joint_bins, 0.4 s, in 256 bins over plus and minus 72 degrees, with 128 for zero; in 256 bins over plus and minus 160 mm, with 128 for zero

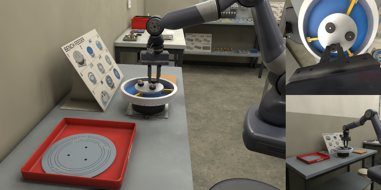R joints -16 38 68 0 74 -102, 556 141 118, 0 1 -100, 89 46 0, 23. Torso joints 455. Camera 216 1001 479, 37 -83 -42, -91 -42 1

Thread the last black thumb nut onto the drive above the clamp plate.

128 128 128 128 128 219 0 128
